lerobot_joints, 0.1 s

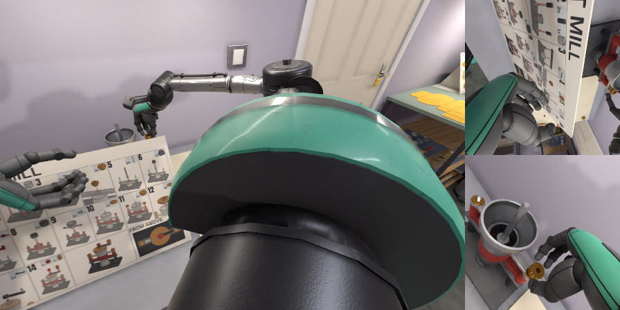R joints 52 90 -60 85 78 -42 22, 482 -588 163, 3 0 -100, 94 -33 3, 28, tips 17 22 125, 24 68 126, 2 64 126, -10 42 62, -22 40 56. L joints 82 -4 -75 66 103 -68 140, 419 -286 283, -27 -95 -17, 1 -18 98, 30, tips 15 -24 124, 21 -69 126, 4 -69 125, -12 -70 122, -28 -72 109. Torso joints 336. Base. Head -73 38. Camera 44 -83 565, 20 -76 -62, -96 -29 4
{"right_j1.pos": 52.3, "right_j2.pos": 89.7, "right_j3.pos": -60.2, "right_j4.pos": 85.2, "right_j5.pos": 78.0, "right_j6.pos": -42.4, "right_j7.pos": 21.7, "right_grip.pos": 30, "right_thumb_x.pos": 16.8, "right_thumb_y.pos": 22.5, "right_thumb_z.pos": 124.8, "right_index_x.pos": 24.1, "right_index_y.pos": 67.8, "right_index_z.pos": 125.9, "right_middle_x.pos": 2.0, "right_middle_y.pos": 63.9, "right_middle_z.pos": 125.6, "right_ring_x.pos": -9.7, "right_ring_y.pos": 42.2, "right_ring_z.pos": 62.4, "right_little_x.pos": -22.0, "right_little_y.pos": 40.1, "right_little_z.pos": 55.6, "left_j1.pos": 81.8, "left_j2.pos": -4.1, "left_j3.pos": -74.8, "left_j4.pos": 66.1, "left_j5.pos": 103.2, "left_j6.pos": -67.9, "left_j7.pos": 139.9, "left_grip.pos": 31, "left_thumb_x.pos": 15.3, "left_thumb_y.pos": -24.3, "left_thumb_z.pos": 124.3, "left_index_x.pos": 20.9, "left_index_y.pos": -69.2, "left_index_z.pos": 125.6, "left_middle_x.pos": 4.1, "left_middle_y.pos": -68.9, "left_middle_z.pos": 125.4, "left_ring_x.pos": -12.4, "left_ring_y.pos": -69.8, "left_ring_z.pos": 121.7, "left_little_x.pos": -27.5, "left_little_y.pos": -72.0, "left_little_z.pos": 109.1, "t1.pos": 335.9, "forward.pos": 0.0, "left.pos": 0.0, "turn_left.pos": 0.0, "pan.pos": -73.3, "tilt.pos": 37.8}

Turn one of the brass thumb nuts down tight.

{"right_j1.pos": 52.3, "right_j2.pos": 89.8, "right_j3.pos": -60.2, "right_j4.pos": 85.2, "right_j5.pos": 78.0, "right_j6.pos": -42.5, "right_j7.pos": 21.7, "right_grip.pos": 28, "right_thumb_x.pos": 5.8, "right_thumb_y.pos": 24.5, "right_thumb_z.pos": 124.8, "right_index_x.pos": 33.1, "right_index_y.pos": 61.8, "right_index_z.pos": 125.9, "right_middle_x.pos": 11.0, "right_middle_y.pos": 68.9, "right_middle_z.pos": 125.6, "right_ring_x.pos": -9.7, "right_ring_y.pos": 42.2, "right_ring_z.pos": 62.5, "right_little_x.pos": -21.8, "right_little_y.pos": 40.1, "right_little_z.pos": 55.6, "left_j1.pos": 81.8, "left_j2.pos": -4.1, "left_j3.pos": -74.8, "left_j4.pos": 66.1, "left_j5.pos": 103.2, "left_j6.pos": -67.9, "left_j7.pos": 139.9, "left_grip.pos": 31, "left_thumb_x.pos": 15.2, "left_thumb_y.pos": -24.4, "left_thumb_z.pos": 124.0, "left_index_x.pos": 20.9, "left_index_y.pos": -68.4, "left_index_z.pos": 125.1, "left_middle_x.pos": 4.1, "left_middle_y.pos": -68.9, "left_middle_z.pos": 125.4, "left_ring_x.pos": -12.4, "left_ring_y.pos": -69.7, "left_ring_z.pos": 121.7, "left_little_x.pos": -27.5, "left_little_y.pos": -71.9, "left_little_z.pos": 109.1, "t1.pos": 335.9, "forward.pos": 0.0, "left.pos": -0.1, "turn_left.pos": 0.0, "pan.pos": -73.2, "tilt.pos": 37.8}
